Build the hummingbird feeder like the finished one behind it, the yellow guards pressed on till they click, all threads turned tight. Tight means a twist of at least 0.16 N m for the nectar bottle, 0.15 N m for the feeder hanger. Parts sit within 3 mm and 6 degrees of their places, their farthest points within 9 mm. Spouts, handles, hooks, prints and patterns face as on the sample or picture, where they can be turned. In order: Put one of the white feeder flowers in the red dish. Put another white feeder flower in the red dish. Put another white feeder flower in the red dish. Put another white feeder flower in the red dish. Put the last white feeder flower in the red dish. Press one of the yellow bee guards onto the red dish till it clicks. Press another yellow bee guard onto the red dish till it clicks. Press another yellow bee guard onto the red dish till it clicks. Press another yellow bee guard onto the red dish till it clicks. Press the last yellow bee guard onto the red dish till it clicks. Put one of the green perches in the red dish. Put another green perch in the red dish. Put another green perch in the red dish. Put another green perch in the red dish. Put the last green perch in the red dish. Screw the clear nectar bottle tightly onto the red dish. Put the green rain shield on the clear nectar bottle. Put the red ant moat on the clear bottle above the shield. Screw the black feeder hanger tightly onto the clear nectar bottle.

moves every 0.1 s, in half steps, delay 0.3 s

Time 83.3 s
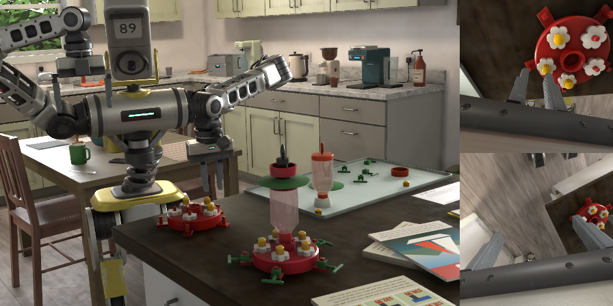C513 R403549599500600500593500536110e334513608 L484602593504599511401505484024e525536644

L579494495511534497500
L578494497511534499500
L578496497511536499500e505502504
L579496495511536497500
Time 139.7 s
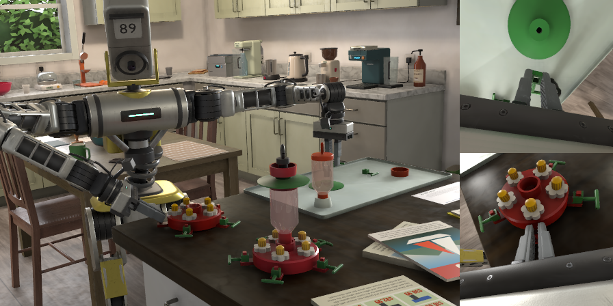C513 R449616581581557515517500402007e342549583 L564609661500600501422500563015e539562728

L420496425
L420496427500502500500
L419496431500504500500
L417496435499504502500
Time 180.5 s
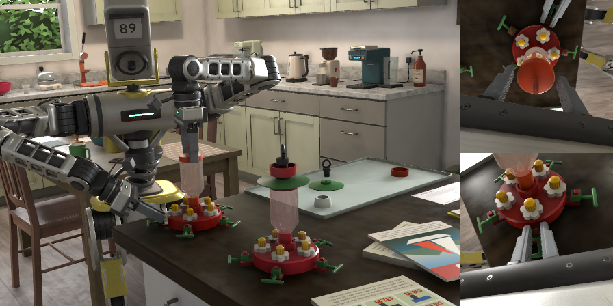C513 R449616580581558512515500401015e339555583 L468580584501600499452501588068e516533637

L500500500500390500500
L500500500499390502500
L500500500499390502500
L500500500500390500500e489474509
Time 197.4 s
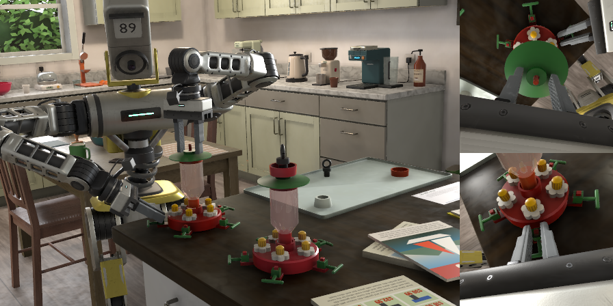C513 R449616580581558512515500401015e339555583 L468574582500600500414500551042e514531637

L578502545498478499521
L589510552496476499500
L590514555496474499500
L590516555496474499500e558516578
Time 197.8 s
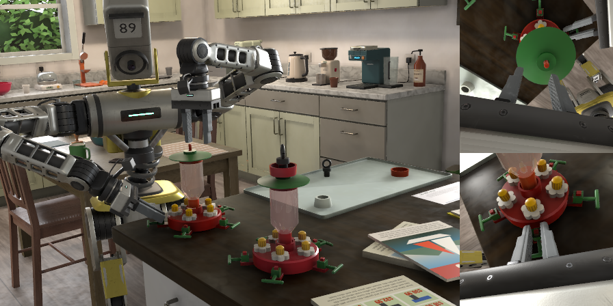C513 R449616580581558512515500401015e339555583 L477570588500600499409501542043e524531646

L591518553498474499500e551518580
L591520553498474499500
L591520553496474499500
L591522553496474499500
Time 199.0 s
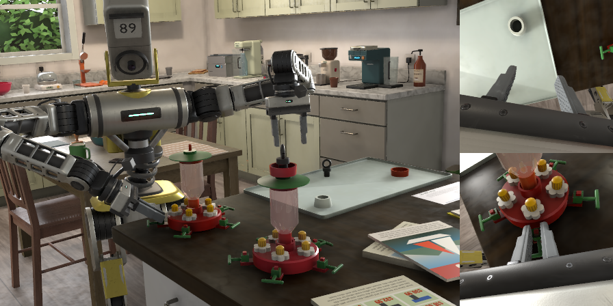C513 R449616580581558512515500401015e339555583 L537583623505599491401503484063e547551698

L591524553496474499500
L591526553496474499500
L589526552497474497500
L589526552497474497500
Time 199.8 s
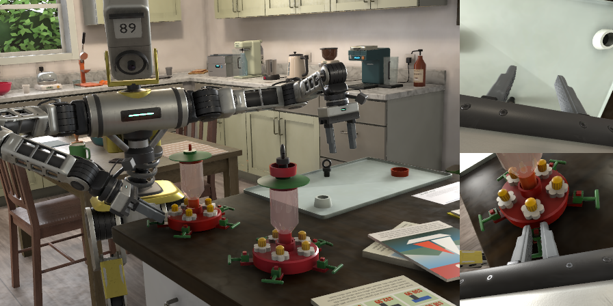C513 R449616580581558512515500401015e339555583 L577594647510599489416503446063e544561717

L589530552496474499500
L589532552496474499500
L587534550497474497500
L582536548497476497500
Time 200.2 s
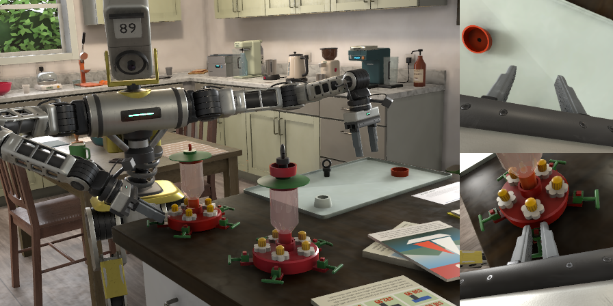C513 R449616580581558512515500401015e339555583 L597600659513598489428502430063e543562718

L573536541497478497500
L552532528499482498500
L529526513499488498500
L513516504
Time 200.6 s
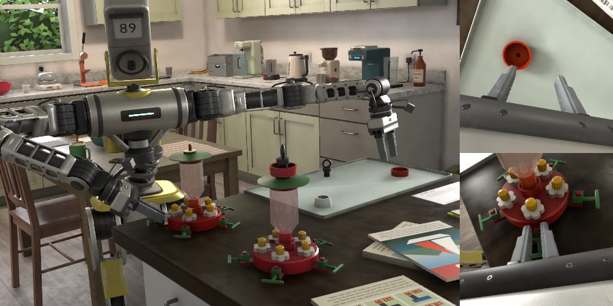C513 R449616580581558512515500401015e339555583 L615608670516598489443500418063e545561713

hold
hold
hold
hold
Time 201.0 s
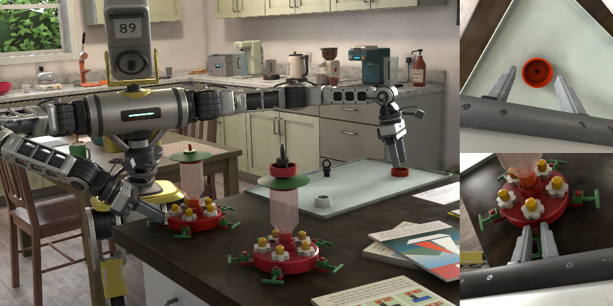C513 R449616580581558512515500401015e339555583 L621613673518598489449500414063e546561710

hold
L499512498499500502500
L497526495
L497530495
L499528498
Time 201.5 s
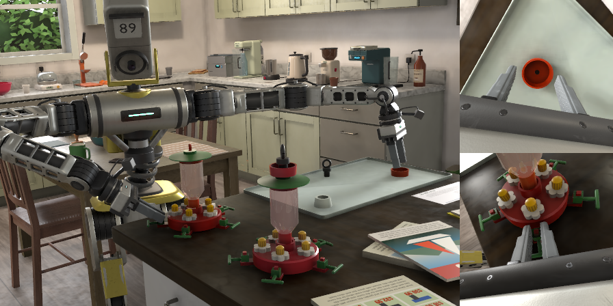C513 R449616580581558512515500401015e339555583 L621613673518598489449500414063e546561710

L500518500
hold
hold
L500498500500500500485
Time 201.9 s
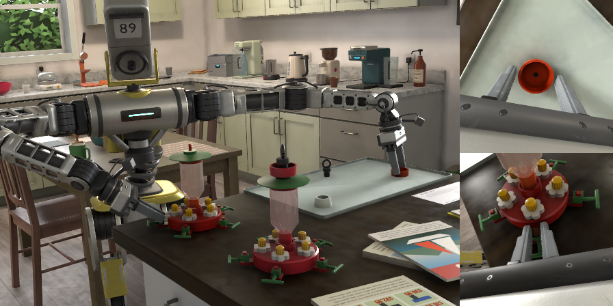C513 R449616580581558512515500401015e339555583 L620620672517598489449500414063e546562710

hold
hold
hold
hold
hold
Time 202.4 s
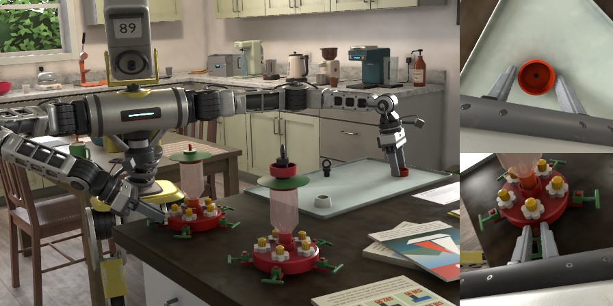C513 R449616580581558512515500401015e339555583 L620620672517598489449500414057e546562710

hold
L500500500500500500492
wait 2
L496486499
L488472492
L465462479
L440456465
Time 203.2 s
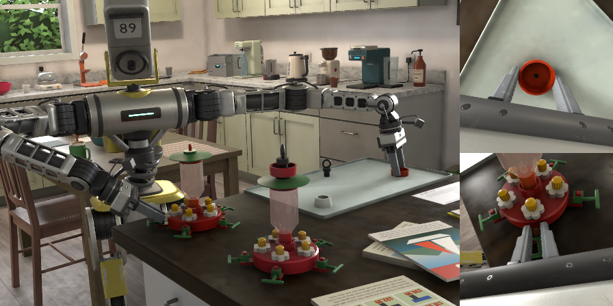C513 R449616580581558512515500401015e339555583 L620618672517598489449500414053e546562710

L422456455
L415458451
L411462448
L410464445
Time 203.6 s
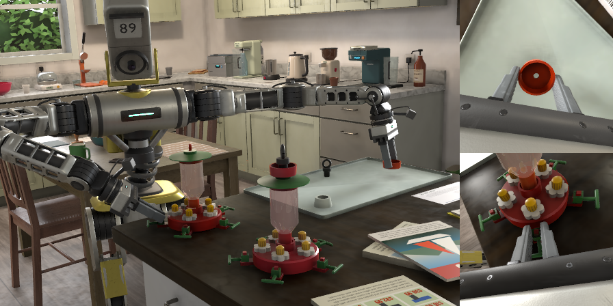C513 R449616580581558512515500401015e339555583 L608609665518598489449500414053e543562718

L408464445
L408466447
L408468445
L408468445
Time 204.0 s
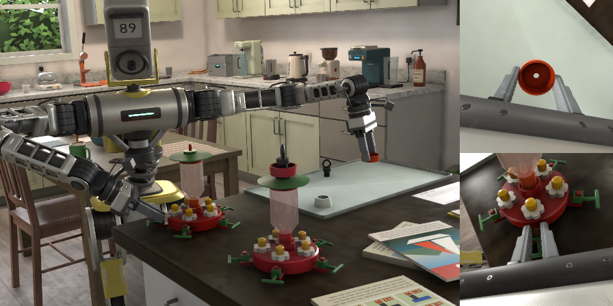C513 R449616580581558512515500401015e339555583 L589601654518598489449500414053e542562721

L408468445
L408468445
L408470445
L408470445e513480445
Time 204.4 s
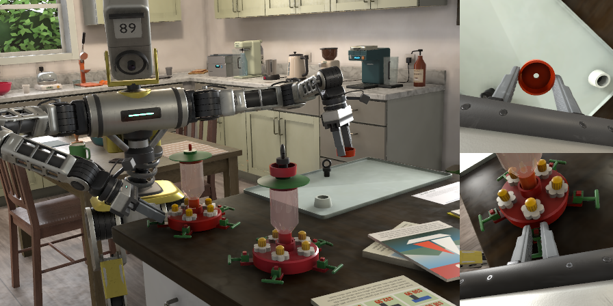C513 R449616580581558512515500401015e339555583 L569593642518598489449500414053e544561716

L408470445e510474440
L408470447e508470433
L409468447
L410470445501500502500
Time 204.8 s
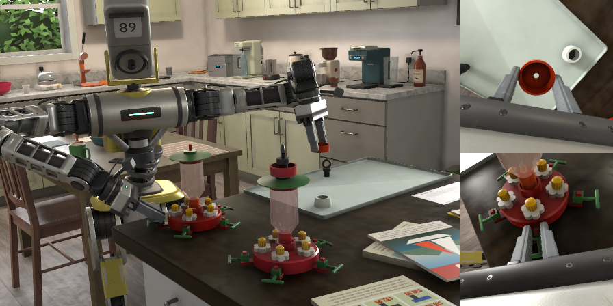C513 R449616580581558512515500401015e339555583 L548587630518598489449500414053e547556704

L408470445
L408470447
L408472445e480460416
L410472445e470446422
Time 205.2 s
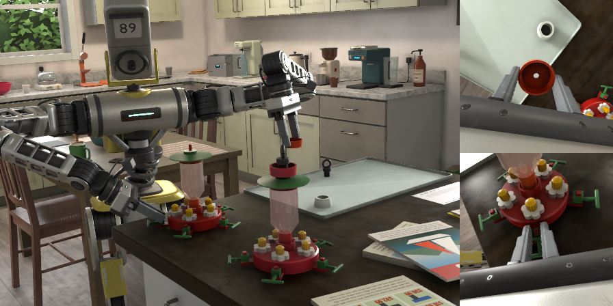C513 R449616580581558512515500401015e339555583 L528580618518598490449500414053e547550686

L408472445e460440425
L408474445e453442427
L408474445e447452427
L408474447e441462426
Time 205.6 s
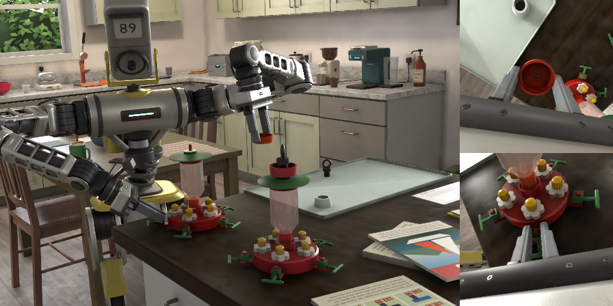C513 R449616580581558512515500401015e339555583 L508573606518598490449500414053e540538667

L408476445
L408480445e428464436
L411486448e422462447
L418490452e427474453
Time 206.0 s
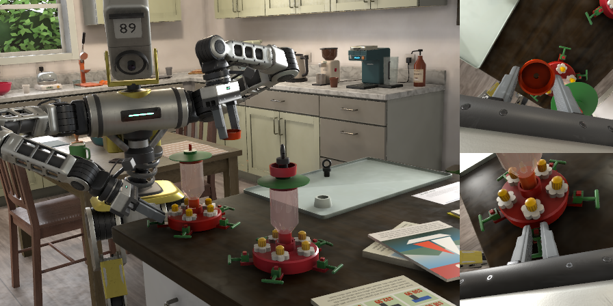C513 R449616580581558512515500401015e339555583 L487568594518598490449500414053e527529650

L440500463
L463510476
L485508489
hold
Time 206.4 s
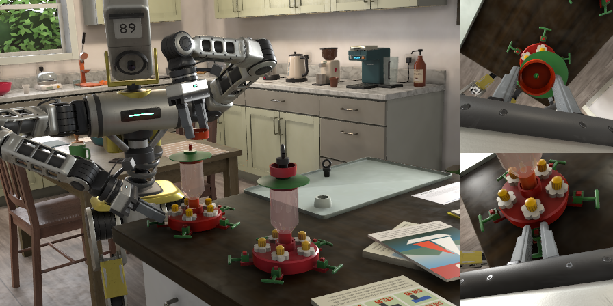C513 R449616580581558512515500401015e339555583 L470566584518598490449500414053e511524640

hold
L499508502499500502500
L499516502
L499520502
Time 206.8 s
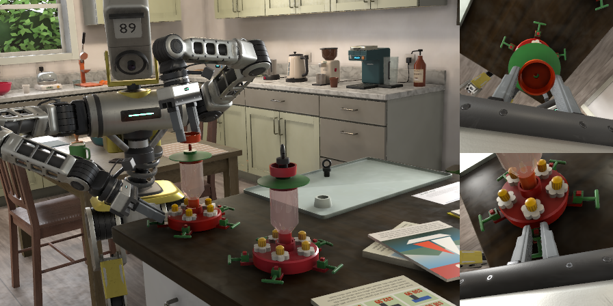C513 R449616580581558512515500401015e339555583 L468567582517598489449500414053e510524638

L499518502
L500518500
L502516501
L502510501
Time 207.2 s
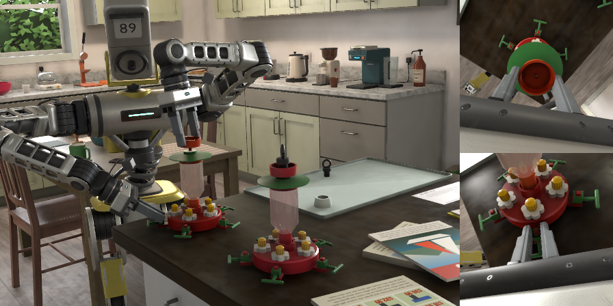C513 R449616580581558512515500401015e339555583 L468571583517598489449499414053e511526638

hold
hold
L500502500500500500510
hold
hold
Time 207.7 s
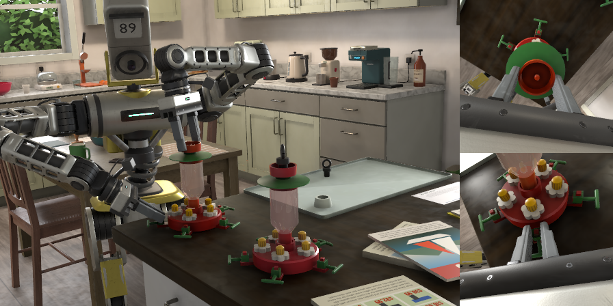C513 R449616580581558512515500401015e339555583 L468573583517598489449499414053e511526638

hold
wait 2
L500484500
L502466501
L506452506500498500500
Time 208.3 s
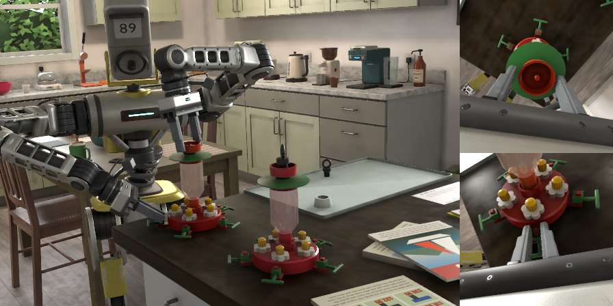C513 R449616580581558512515500401015e339555583 L468573583517598489449499414063e511527638

L518450518501496502479
L538470539501494502500
L560496558501494502500
L571514570501492504500
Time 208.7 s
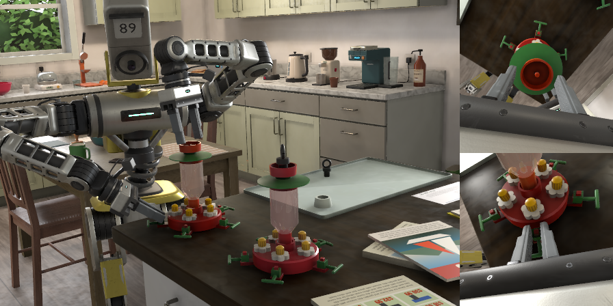C513 R449616580581558512515500401015e339555583 L469565584516598489450499413060e512523640

L572524572503492505500
L572528572503492503500
L574530573503492503500
L573528575503490503500e557532586
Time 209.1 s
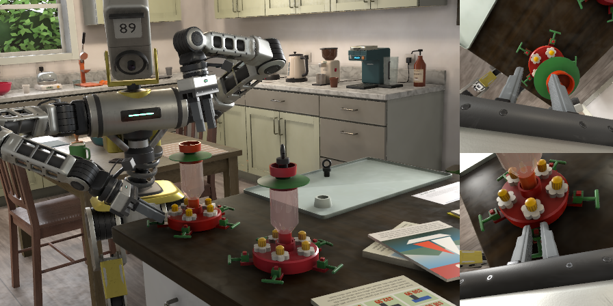C513 R449616580581558512515500401015e339556583 L482565597514599491455498411042e527526653

L574528573503490503500e550534590
L572528572503492505500
L572528572503492505500
L572528572501492502500
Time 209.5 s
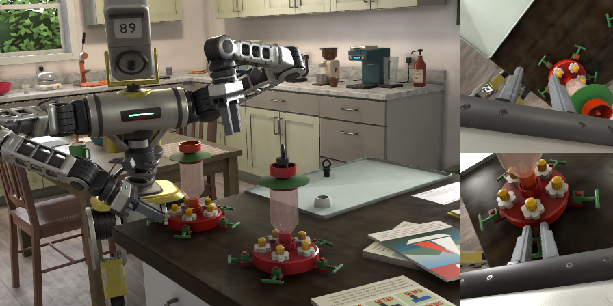C513 R449616580581558512515500401015e339556583 L498571613512599493461498408042e540534672

L574526573501492502500
L574526573503492503500
L574528573503492503500
L572528572503492503500
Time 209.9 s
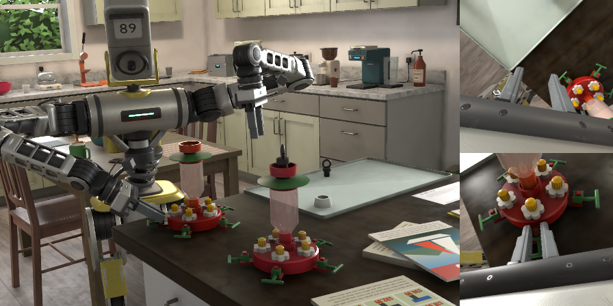C513 R449616580581558512515500401015e339556583 L515578629509599494467498406042e546546693

L573528570501490502500
L573528570501490502500
L574528573503492503500
L574528573503492503500
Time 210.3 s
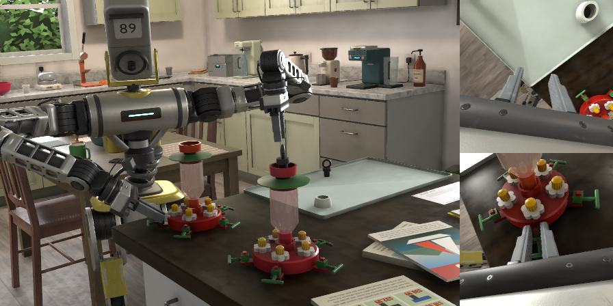C513 R449616580581558512515500401015e339556583 L531584645506600497473499404042e545559713

L574528573501492502500
L573528570501492502500
L571530570503490503500e468506551
L564538564503492503500e469488547
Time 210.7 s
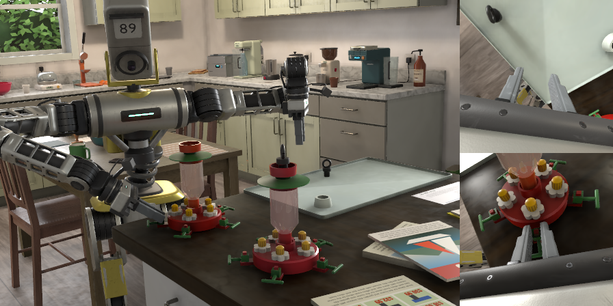C513 R449616580581558512515500401015e339556583 L547590661503600498479499402042e538568728

L555546554501492502500e470480543
L536544534e479482529
L516536515500496500500e490486514
L505520504
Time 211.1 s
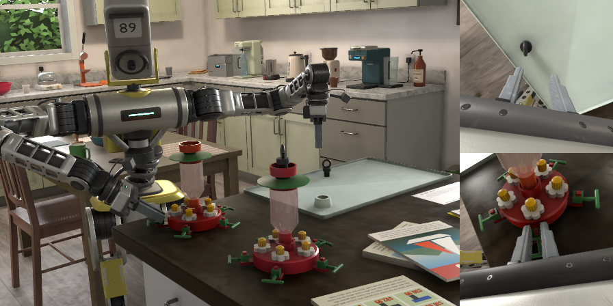C513 R449616580581558512515500401015e339555583 L562598676500600500485500401042e531567738

hold
hold
hold
hold
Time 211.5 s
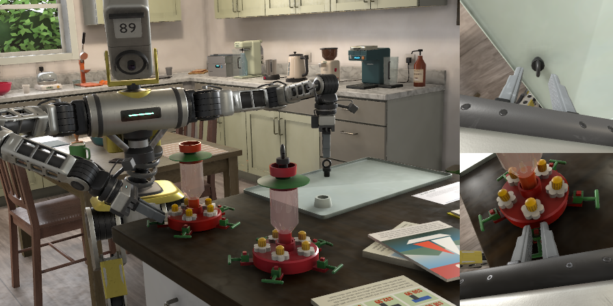C513 R449616580581558512515500401015e339555583 L565604679500600500488500401042e530565740

hold
L499502498
hold
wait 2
L500510500
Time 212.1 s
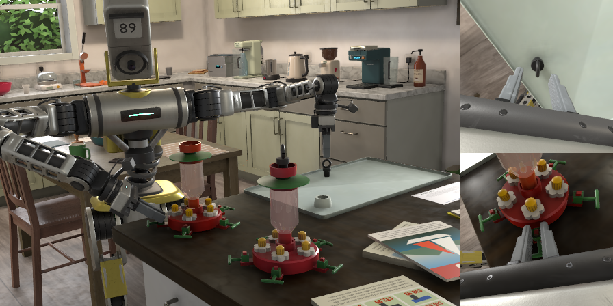C513 R449616580581558512515500401015e339555583 L565604679500600500488500401042e530565740

L501520498502500501500
L501526498
L500528500
L499530502
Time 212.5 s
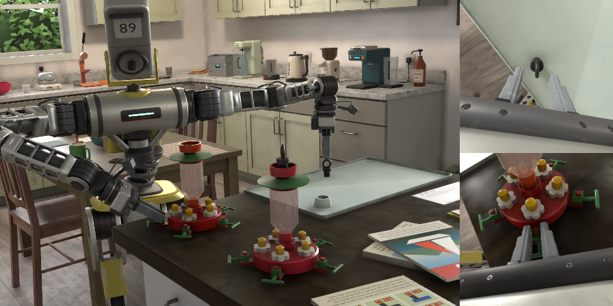C513 R449616580581558512515500401015e339555583 L565606679500600500488500401042e530565740

L500530500
L500526500
L500522500
L500514500
